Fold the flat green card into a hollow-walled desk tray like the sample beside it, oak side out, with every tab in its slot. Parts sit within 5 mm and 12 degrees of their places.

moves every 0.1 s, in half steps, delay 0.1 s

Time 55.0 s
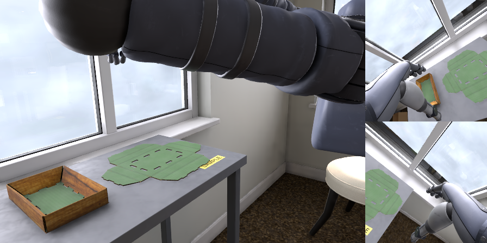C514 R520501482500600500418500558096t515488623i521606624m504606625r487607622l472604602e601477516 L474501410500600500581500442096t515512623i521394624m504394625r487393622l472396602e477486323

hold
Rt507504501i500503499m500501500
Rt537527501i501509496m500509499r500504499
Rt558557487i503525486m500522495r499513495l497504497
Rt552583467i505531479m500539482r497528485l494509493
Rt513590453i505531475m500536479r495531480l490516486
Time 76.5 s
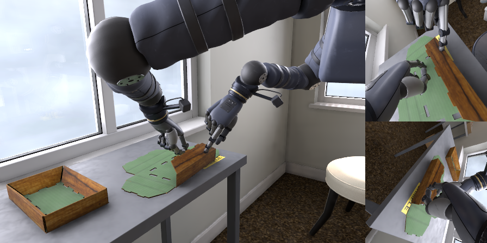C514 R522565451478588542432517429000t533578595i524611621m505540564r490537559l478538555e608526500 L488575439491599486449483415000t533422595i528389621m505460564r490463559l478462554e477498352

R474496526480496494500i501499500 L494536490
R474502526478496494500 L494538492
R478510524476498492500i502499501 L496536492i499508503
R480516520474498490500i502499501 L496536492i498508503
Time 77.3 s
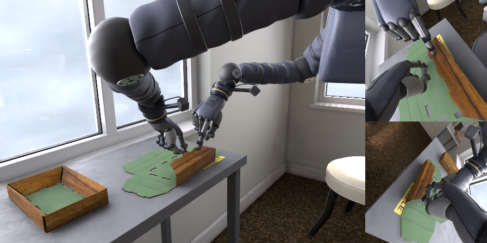C514 R515567457487599510437499422000t533578595i530610621m505540564r490537559l478538555e607520505 L487575439491598484449482416000t533422595i530390622m505460564r490463559l478462554e477498353

R498508502 L488458484492496506500i497507502e488464488
R500506500500500498500 L478448466500492502500i500499499e486460462
Ri498497501 L492456456504492500500i501495498
R502504498502502498500 L518468456508496500500i502494498
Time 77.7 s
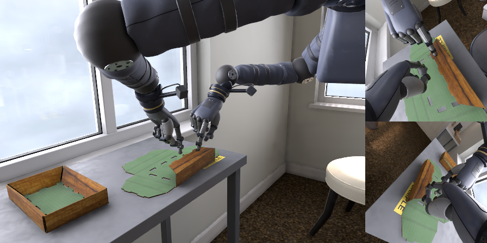C514 R515568457489599507437498422000t533578595i530611621m505540564r490537559l478538555e606520504 L485567434489598482452479415000t533422595i527396623m505460564r490463559l478462554e475492350

L548482450510498502500
R502506500502500498500 L570494443512500504500
L580510449514500504500
R502506498502500498500 L578526463516500504500
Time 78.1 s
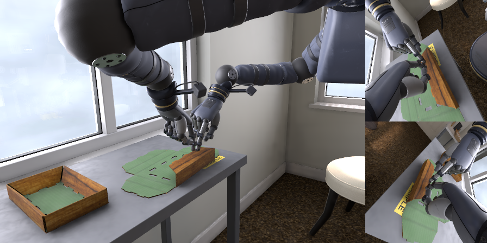C514 R515568457490599507437499423000t533578595i529610621m505540564r490537559l478538555e606520504 L496563424487599490454485413000t533422595i529390622m505460564r490463559l478462554e475490336

R500506500500500498500i499497501 L552548486512502502500
R500508500500500496500 L520560508506502498500
R500512500502500492500 L500548518
R502518500502500488500 L494526514
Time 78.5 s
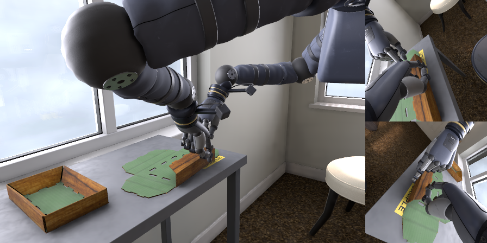C514 R515569457491599506437499423000t533578595i528610621m505540564r490537559l478538555e605520504 L505573422487599497453491412000t533422595i529390622m505460564r490463559l478462554e478496331

R504522498502500486500 L494510508
R504524496500500486500 L494504506
R506526494502500488500 L494500506
R508526494502500490500i501497502 L494498506500500498500
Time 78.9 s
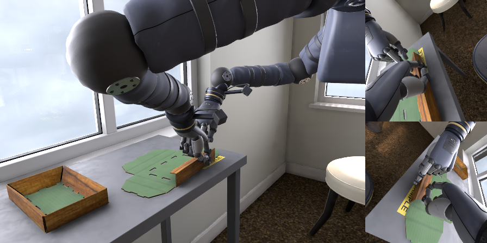C514 R515572457499600505436503423000t533578595i527610621m505540564r490537559l478538555e602520503 L504575424487599497453491412000t533422595i529390622m505460564r490463559l478462554e478498333

R512522494502500492500 L494498504
R514518490502500494500i502496502 L494500504
R512512492i502496501
R508510494502498496500i503496501 L496498502i498499500
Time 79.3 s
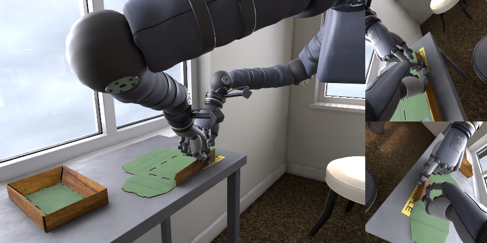C514 R516574456502600505436505423000t533578595i526610622m505540564r490537559l478538555e602521503 L503575425488599497453491412000t533422595i531391622m505460564r490463559l478462554e478497334

hold
R508508496i504496501 Li497499499
R506508498i505496501 L496500502
R496508510 L486500516500502498500i496499499e494490520
R486504524i505495501 L476500532498506496500e492490536
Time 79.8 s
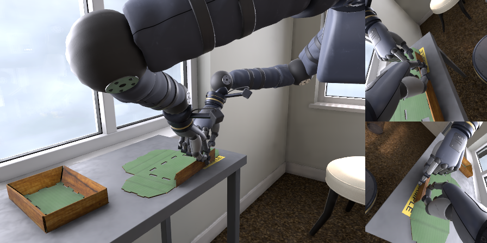C514 R517574456503600504436505424000t533578595i527611621m505540564r490537559l478538555e602521502 L503575425488599497452491413000t533422595i531391621m505460564r490463559l478462554e478497334

R482502530 L474498530494510492500i495500500
R486498526i505496501 L478496512492514488500
R496498518502500498500 L472494478494510490500
R504498510502506498500i502497501 L462492446i498502501
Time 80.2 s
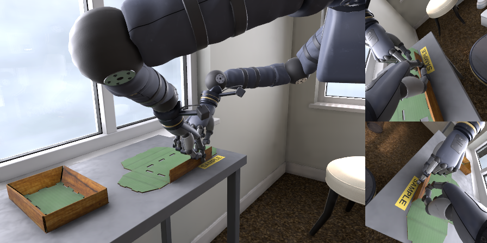C514 R513574461504600504436506423000t533578595i530609621m505540564r490537559l478538555e600520503 L499575429493600494445491417000t533422595i528389621m505460564r490463559l478462554e476496340

R508500504502512498500i501498501 L451494422500500498500
R510502502504512498500i498501500 L445494416i501500501
R508502498502510498500i497503499 L447496426i503499500e510478436
R508502492502506500500i498504499 L450496444
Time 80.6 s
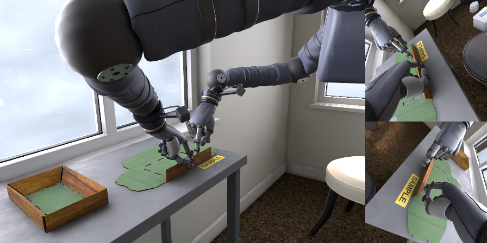C514 R514574463505600505431508428000t533578595i532606622m505540564r490537559l478538555e601520503 L489573415495600493443492418000t533422595i526391621m505460564r490463559l478462554e478493327

R508502476500504500500i498503499 L448496470
R506502460 L444498490
R498500446i499500500e484508490 L438500506
R490500444 L434502513
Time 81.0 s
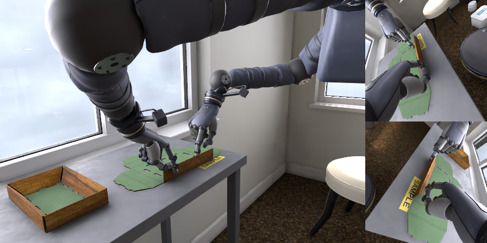C514 R516574458506600505428508431000t533578595i529610621m505540564r490537559l478538555e602521502 L478573407495600493443492418000t533422595i529390621m505460564r490463559l478462554e479491322

R478500446 L434500523
R470500450 L436500534
R464500456 L442500544
R458500462 L450500550e489506566
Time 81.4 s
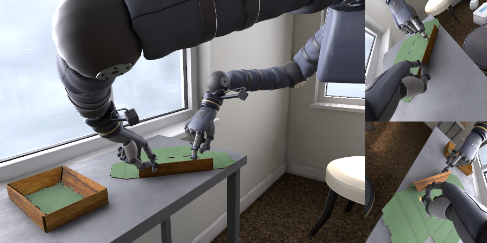C514 R512574447506600506429508430000t533578595i529610621m505540564r490537559l478538555e595523498 L464573411496600493443492418000t533422595i529390621m505460564r490463559l478462554e477493329

R454500472 L460498554
R454500482 L470500554
R462498490 L480500548
R472496496502500502500 L488496538
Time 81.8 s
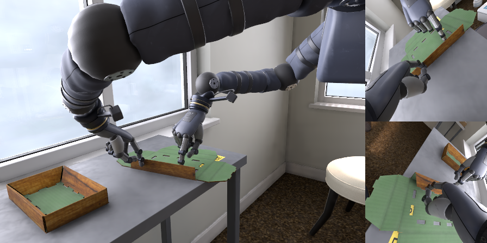C514 R503574440506600505429508430000t533578595i529610621m505540564r490537559l478538555e585524492 L455573422496600493443492418000t533422595i529390621m505460564r490463559l478462554e476495343

R496480506506500506500 L492478514498500504500
R522464514512500512500 L498460490494500504500
R548456510520500516500 L524454478490500504500
R564460496524500518500 L554462482488500502500e490462472
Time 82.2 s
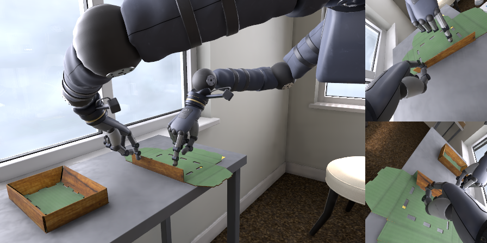C514 R501570441502599510428508431000t533578595i529610621m505540564r490537559l478538555e585523493 L453569426494599491443489418000t533422595i529390621m505460564r490463559l478462554e475493347

R572474483526500520500 L580476487486500498500
R574488477526500520500 L596490487484500494500
R576500471524500520500 L606502487486500494500
R574504467522500522500 L606508489488500494500
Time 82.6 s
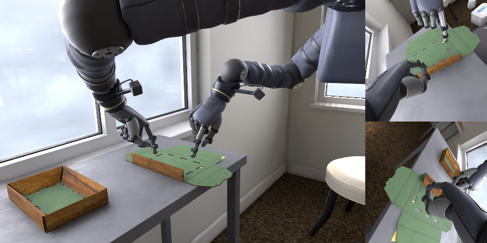C514 R515564440487595528427510433000t533578595i529610621m505540564r490537559l478538555e595524497 L468563422495598481443482420000t533422595i529390621m505460564r490463559l478462554e474487342

R572508465520500522500 L602512489488502492500e500500502
R570512465518498522500 L594516489490502492500e500502508
R562520470514496524500 L580518491492500492500e500504508
R556528476510492526500 L568522489492500492500e502512508
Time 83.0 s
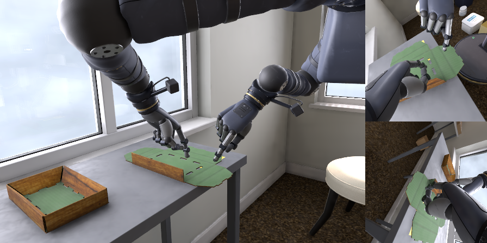C514 R530565433472587541426507433000t533578595i529610621m505540564r490537559l478538555e607531494 L490565419499596473441478422000t533422595i529390621m505460564r490463559l478462554e474487341

R548538480506488528500 L552524488492500494500
R540544484502484528500 L540526490494500494500
R524532490500488520500 L524518494
R510514498
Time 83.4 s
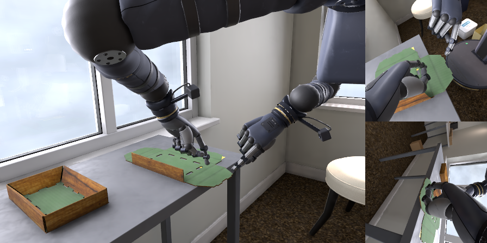C514 R540573428453578541431496428000t533578595i529610621m505540564r490537559l478538555e623533493 L502570417504595468440476423000t533422595i529390621m505460564r490463559l478462554e474490343

hold
R498500500
R498500500 L500502500
R498514496500502500500 L504508500500502500500
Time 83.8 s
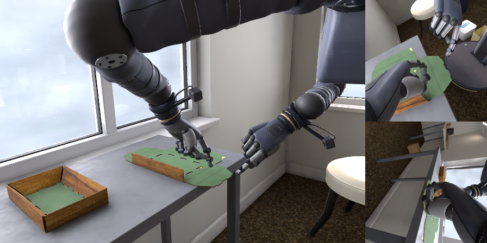C514 R541574428449576540433493426000t533578595i529610621m505540564r490537559l478538555e626533493 L503571417504595468440477423000t533422595i529390621m505460564r490463559l478462554e474490343

R498530494 L506516498500504500500
R492536498500502500500e494506490 L502526496
R486532506 L498532494
R480520516 L494530494
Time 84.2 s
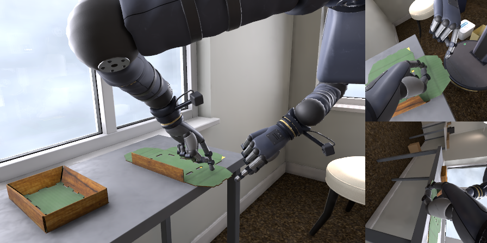C514 R540579427449576540432493427000t533578595i529610621m505540564r490537559l478538555e626534491 L504575416504595468439477424000t533422595i529390621m505460564r490463559l478462554e475492344

R476506524 L494534488
R476488524 L498534488
R480474518
R482464516 L506528490488502506500
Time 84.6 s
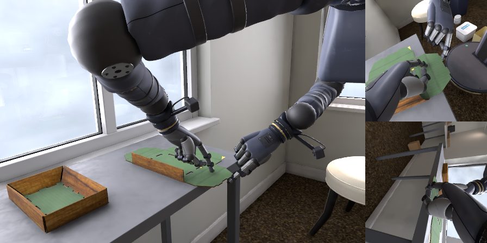C514 R536581431449576540432493427000t533578595i530610621m505540564r490537559l478538555e624533493 L502576416507596472439482423000t533422595i533388620m505460564r490463559l478462554e476494342

R482462518 L506528490486502506500i495503502
R476464522498502500500i497500500 L508528490486502506500i494504502
R472468526496504498500i496500500 L508528490486502506500
R470476528494504496500 Li494505502
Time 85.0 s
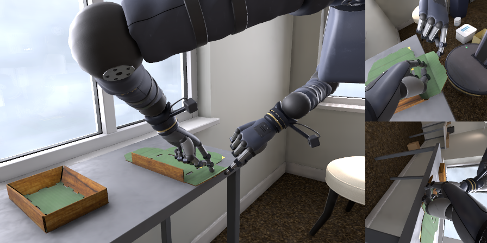C514 R533574433449577540433493426000t533578595i533610621m505540564r490537559l478538555e621530496 L503576416509595472439483423000t533422595i531388620m505460564r490463559l478462554e476494341

R470486528492502494500i495499501 L506528490i494505502
R470494528492502494500i492500501
R476498524494504494500i494499501 Li495506503
R490498510i493499501 L502526492
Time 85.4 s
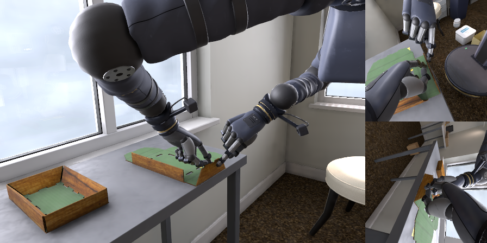C514 R528571437453580536432493427000t533578595i533610621m505540564r490537559l478538555e617526500 L503576416510595472438484423000t533422595i529389620m505460564r490463559l478462554e476495341

R502500498504506500500e494508492 L502522496i495506503
R516502482510510500500 L504512502490502514500
R526502472512512498500i492499500 L506498508494502518500i495505502
R528504470514514494500i494500500 L500486514498500520500
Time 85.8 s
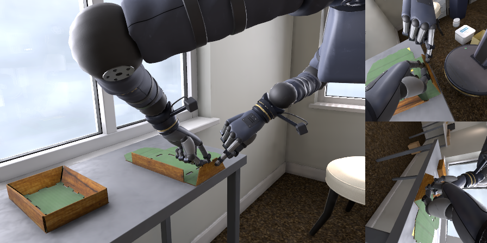C514 R529571436455580539431495428000t533578595i528610622m505540564r490537559l478538555e615527499 L504576416509595471438482423000t533422595i529390622m505460564r490463559l478462554e476494342

R520504474514514492500i496500499 L488474520502500520500i496504501
R510506480512512490500i501500500 L460472532508500520500i501500500e492470516
R504506488510510490500i505500500 L432478545510500520500i504497498
R500506496508510490500 L418496559510500518500i504496498
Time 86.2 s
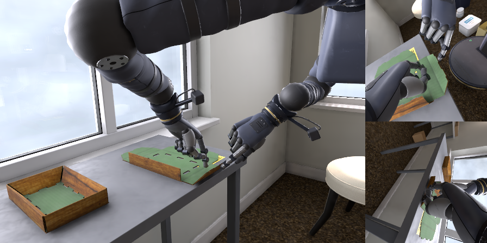C514 R534572431463578550424506435000t533578595i523610621m505540564r490537559l478538555e613535491 L500571421497596474441477423000t533422595i524395623m505460564r490463559l478462554e474490344

R498506500506508492500i504500500 L419510565508500514500
R494504502506508494500 L440524550506500510500i501498499
R492504502506506494500 L462530528i501499500
R494502500504504496500 L478536504
